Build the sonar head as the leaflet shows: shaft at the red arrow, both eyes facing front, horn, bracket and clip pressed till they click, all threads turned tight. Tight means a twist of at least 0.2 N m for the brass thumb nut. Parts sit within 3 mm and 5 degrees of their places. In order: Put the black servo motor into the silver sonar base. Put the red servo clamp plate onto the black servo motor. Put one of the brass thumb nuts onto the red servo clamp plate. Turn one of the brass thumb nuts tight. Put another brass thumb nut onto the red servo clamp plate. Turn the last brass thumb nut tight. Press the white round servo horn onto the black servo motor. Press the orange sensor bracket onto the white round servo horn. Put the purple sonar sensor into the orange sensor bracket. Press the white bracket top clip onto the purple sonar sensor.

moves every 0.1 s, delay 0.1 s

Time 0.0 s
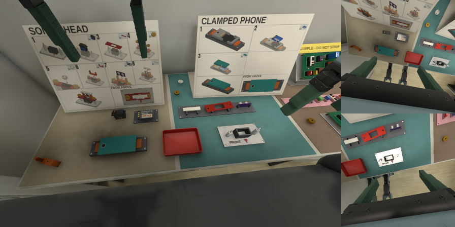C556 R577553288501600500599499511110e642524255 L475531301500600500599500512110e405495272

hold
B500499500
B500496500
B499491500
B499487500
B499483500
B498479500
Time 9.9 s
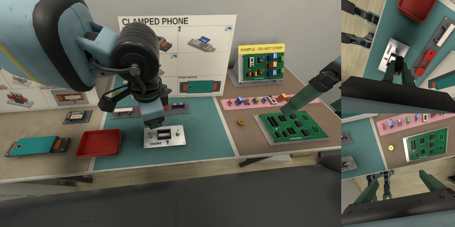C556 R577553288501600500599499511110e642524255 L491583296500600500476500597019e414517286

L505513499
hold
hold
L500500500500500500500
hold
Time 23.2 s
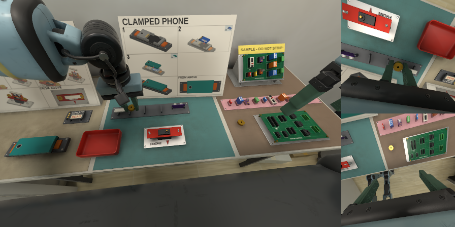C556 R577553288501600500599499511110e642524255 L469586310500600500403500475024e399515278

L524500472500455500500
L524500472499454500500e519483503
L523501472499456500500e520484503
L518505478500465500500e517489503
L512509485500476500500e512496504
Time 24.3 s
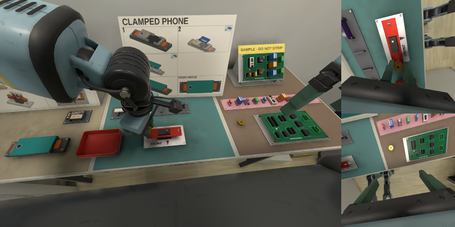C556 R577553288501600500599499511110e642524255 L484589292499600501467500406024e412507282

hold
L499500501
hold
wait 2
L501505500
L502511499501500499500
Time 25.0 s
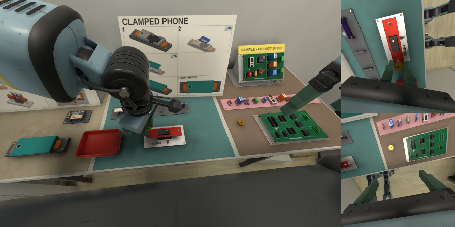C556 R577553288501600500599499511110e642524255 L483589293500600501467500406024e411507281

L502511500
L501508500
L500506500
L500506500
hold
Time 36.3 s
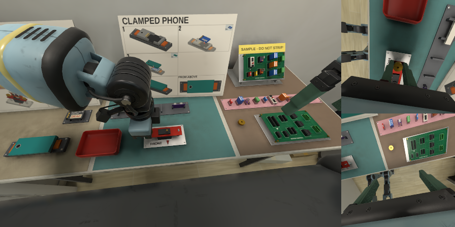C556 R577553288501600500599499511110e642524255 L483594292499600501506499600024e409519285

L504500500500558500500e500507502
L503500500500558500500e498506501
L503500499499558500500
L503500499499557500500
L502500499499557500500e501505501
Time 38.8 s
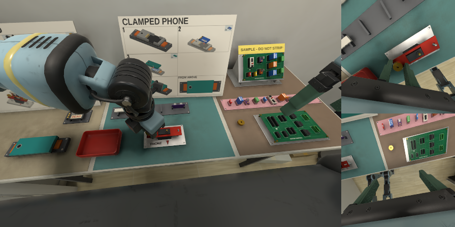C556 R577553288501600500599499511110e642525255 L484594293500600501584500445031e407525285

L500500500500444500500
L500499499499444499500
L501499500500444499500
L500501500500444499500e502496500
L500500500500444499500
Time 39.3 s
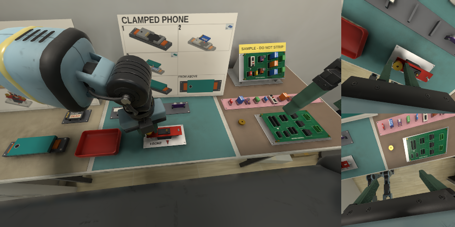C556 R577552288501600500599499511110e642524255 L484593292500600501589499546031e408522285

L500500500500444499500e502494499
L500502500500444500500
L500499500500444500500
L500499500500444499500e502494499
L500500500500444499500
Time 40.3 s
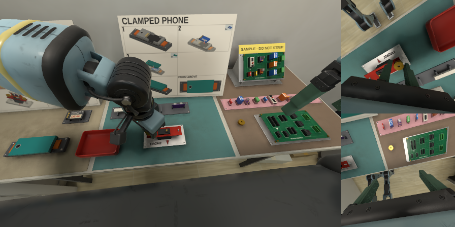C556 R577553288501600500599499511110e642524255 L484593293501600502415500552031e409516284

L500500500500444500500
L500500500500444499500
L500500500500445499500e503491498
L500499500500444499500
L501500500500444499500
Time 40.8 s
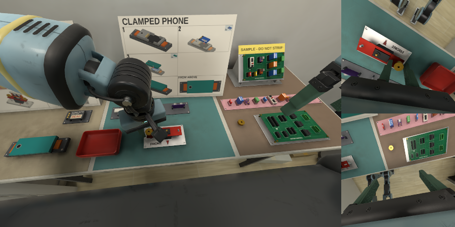C556 R577553288501600500599499511110e642524255 L484594293500600502412501452031e411513283

L500500499499456500469
L500500500499479500500
hold
hold
L501500501501513500500
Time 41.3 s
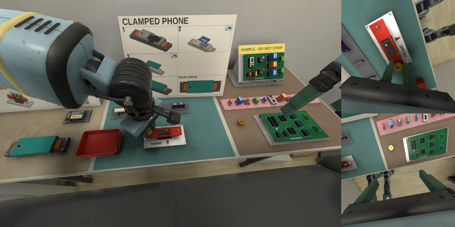C556 R577553288501600500599499511110e642524255 L484594292500600501447501415024e412511283

L501500501501536500500e499504501
L501500501500551500500
L501500502500556500500e497506501
L501500502500558500500
L501500502501557500500
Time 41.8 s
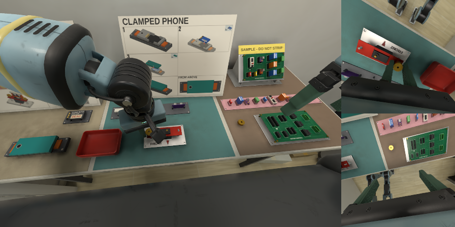C556 R577553288501600500599499511110e642524255 L484594292500600501403500475024e411513284

L502500502501557500500
L502500502501558500500e499505501
L502500502501557500500
L502500502501557501500
L503500502501558500500
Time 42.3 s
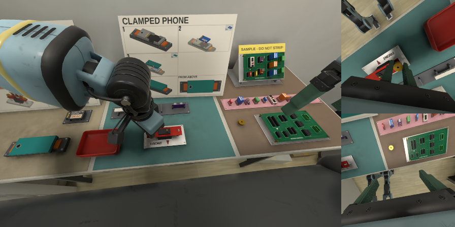C556 R577553288501600500599499511110e642524255 L483594292500600501430499572024e409516284

L503500502500558500500e500506502
L503500501500557500500
L503500501500557500500
L503500501500557499500e499504500
L503500500500557499500
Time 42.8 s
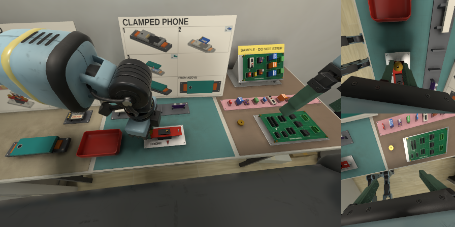C556 R577554288501600500599499511110e642524255 L483594293499600501528499596024e409521285

L503500500500558500500
L503500500500558500500e499504501
L503500500500558500500
L502500499500558500500
L502500499500558500500e500506501
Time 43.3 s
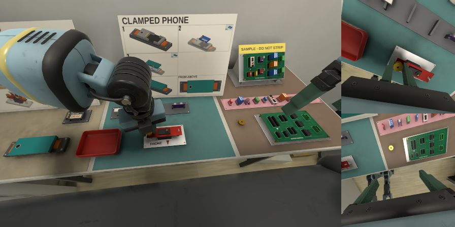C556 R577553288501600500599499511110e642524255 L484593293500600502597500522024e408522285

L502500499500557501500
L501500499500557501500e502503501
L501500499500558501500
L501500499500557501500
L500500500500557501500e502504501
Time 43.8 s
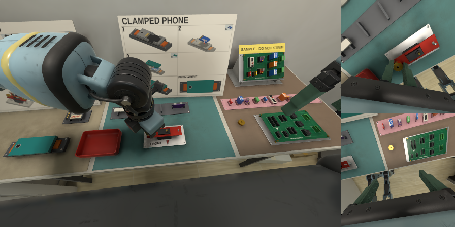C556 R577553288501600500599499511110e642524255 L484594293500600502567501426024e407525285

L500500500500545501500
L500500500500522501500
hold
hold
L500500500500500500510
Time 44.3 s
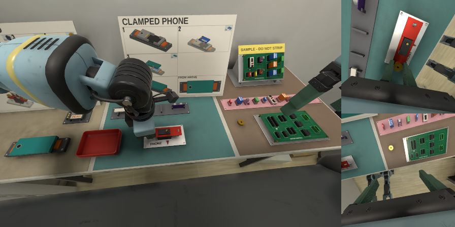C556 R577553288501600500599499511110e642524255 L484594293500600501522501402024e407527286

L500500500500500500507
hold
hold
L500500500500496500500
L500500500500477500500
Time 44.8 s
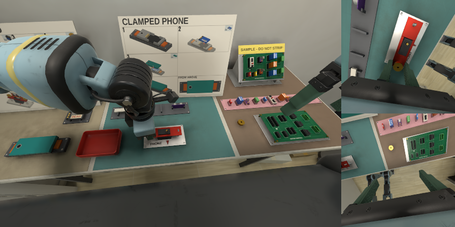C556 R577553288501600500599499511110e642524255 L484594293500600501523501403031e407527286

L500500500500456500500e501496500
L500500500500446499500
L500500500501444499500e501494499
L500500500500444499500
L500499500500443499500
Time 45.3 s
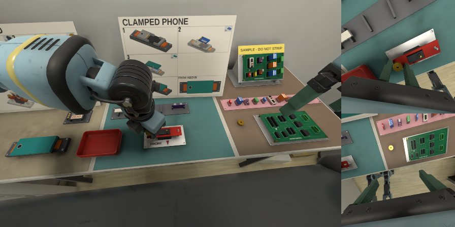C556 R577554288501600500599499511110e642524255 L484594293500600502589501454031e408525286

L500500500500443499500e500494499
L500501500500444500500
L500500500500444499500
L500500500500444499500e500495499
L500500500500444499500
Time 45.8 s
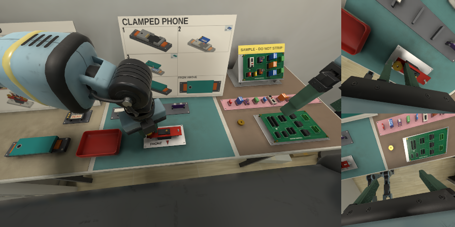C556 R577553288501600500599499511110e642524255 L484594293500600502583499555031e408523285

L501500500500445499500
L501499500500444499500e500494499
L500499500500444499500
L500500500500444499500e502494499
L500501500500444499500
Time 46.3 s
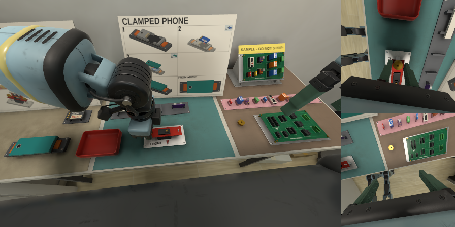C556 R577553288501600500599499511110e642524255 L484594293501600502493498600031e409520285

L500500500500444499500e502494499
L500500500500445499500
L500500500499445500500e503492499
L500500500499444499500
L500499500500444499500
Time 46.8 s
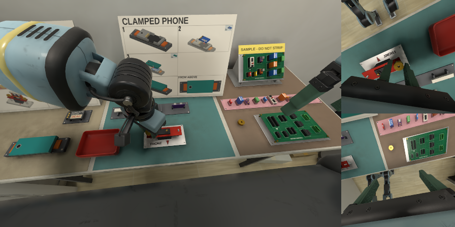C556 R577553288501600500599499511110e642524255 L484594293500600501410500544031e410517284

L500500499500443500500e503492499
L500500500500444500500
L500500500500444499500
L500500500500444499500e504491498
L500500500500448500469
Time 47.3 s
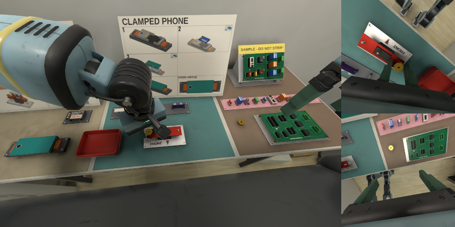C556 R577553288501600500599499511110e642524255 L484594293501600502418501442031e411513284

L501500500500468500500
L500500500500489500500
hold
L501500501500504500500
L501500501500524500500
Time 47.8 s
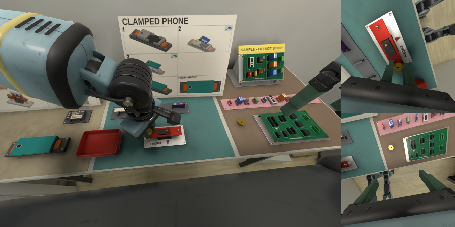C556 R577553288501600500599499511110e642524255 L484594292500600502446501416023e412511283

L500500501500545500500e497506501
L500500502500555500500
L500500502500557500500
L501500503501557500500e497507501
L501500503501557500500
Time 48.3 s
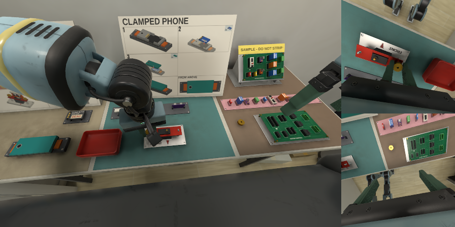C556 R577553288501600500599499511110e642524255 L484594292500600501401500485022e411514284

L502500503501557500500
L502500503501557500500e499505501
L503500503501558500500
L503500503501558500500
L503500502500557500500e499508502
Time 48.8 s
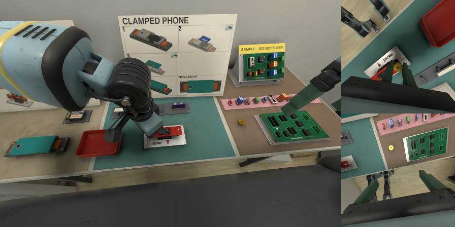C556 R577553288501600500599499511110e642524255 L483594292500600501439499579022e409517284

L504500502500557500500
L504500501500558500500e500506502
L504500501500557499500e500505501
L504500500500557499500e499503500
L504500500500558499500e500506501
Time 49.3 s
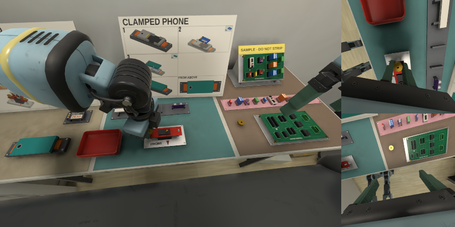C556 R577553288501600500599499511110e642524255 L483594293499600501538499592022e409520285

L504500499500558500500e501507502
L503500499500557500500e499505501
L503500499499558500500
L503500498499558500500
L502500498499557500500e501505501
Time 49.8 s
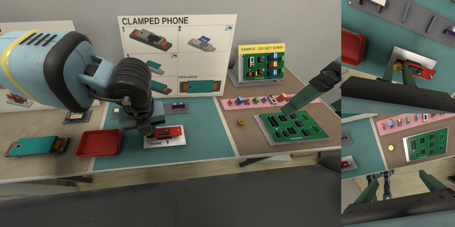C556 R577553288501600500599499511110e642524255 L484594293500600502599500511022e408523285

L501500498500557501500
L501500498500558501500e501504501
L500500498500557501500
L500500499500557501500e502503501
L499500499500553502500
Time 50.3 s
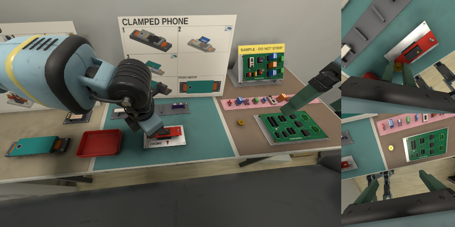C556 R577554288501600500599499511110e642525255 L484594293501600502559501419022e407526285

L499500499500534502500
L499500500500513501500
hold
hold
L499500500500500500510
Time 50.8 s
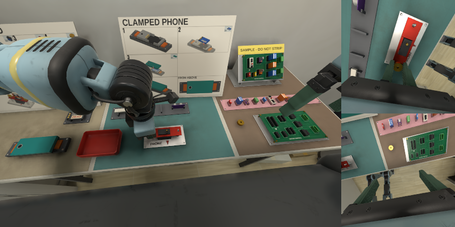C556 R577554288501600500599499511110e642525255 L484595293501600501522501402022e407528286

L499500500500500500509
hold
hold
L500500500500496501500
L500500500500476500500e502495499
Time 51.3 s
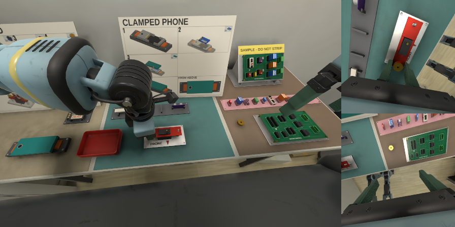C556 R577554288501600500599499511110e642525255 L484595293500600501522501403031e407528286

L500500500500455499500
L500500500500446499500
L500499500500445499500
L500500500500444500500e502496500
L500500500500444500500
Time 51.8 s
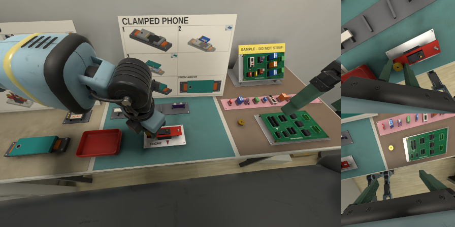C556 R577553288501600500599499511110e642524255 L484594293500600501589500454031e407525285

L501500500500444499500e500493499
L500500500500444499500
L500500500500444499500
L500500500500444499500e500495499
L500500500500443499500
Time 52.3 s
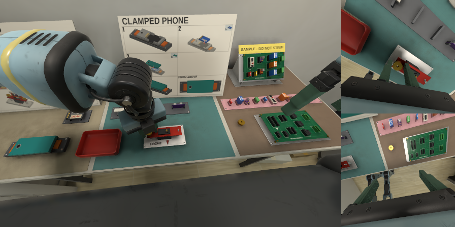C556 R577553288501600500599499511110e642524255 L484594293500600501584499554031e408523285

L500500500500444499500
L500500500500445499500e502494499
L500500500500444499500
L501500500500444500500
L500500500500444500500
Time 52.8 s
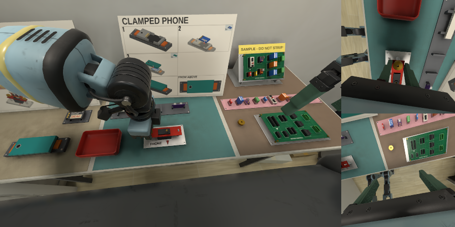C556 R577553288501600500599499511110e642524255 L484594293501600502494498600031e408520285

L500500500500443499500e503493499
L500500500500444499500
L500500500500444499500
L500500500500444499500e503494499
L500500500500444499500
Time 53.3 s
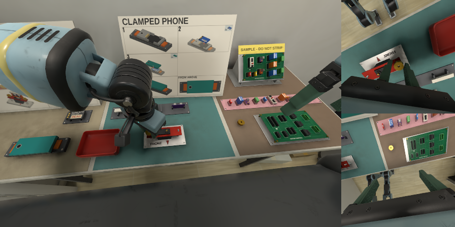C556 R577553288501600500599499511110e642524255 L484594293500600502410500543031e409518285

L500500500500445499500e503491498
L500500499500444500500
L500499500500444500500
L500500500500444499500
L500500500500448499469e503491498
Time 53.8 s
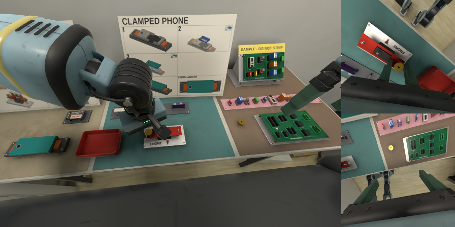C556 R577553288501600500599499511110e642524255 L484594293500600502418501443031e411513284

L500500500500467499500
hold
hold
L501500501500504500500
L501500501500524500500
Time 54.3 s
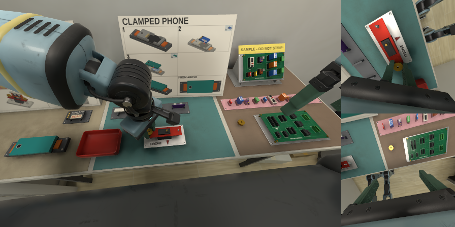C556 R577553288501600500599499511110e642524255 L484594293500600502446502416022e412511283

L501500501500546500500
L501500501500556501500e498508502
L501500501500558501500
L501500501500559501500e499507502
L502500501500559500500
